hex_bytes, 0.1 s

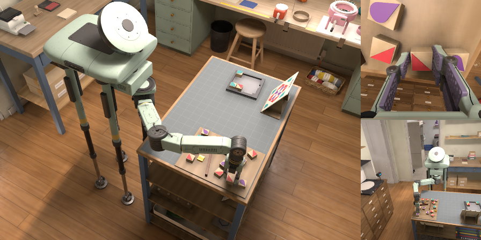R 273 1413 883, 0 100 0, 94 0 -33, 38. Base. Camera 1455, 2 75 66, 100 -2 0

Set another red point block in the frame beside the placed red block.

800800800800800800BEC800800800
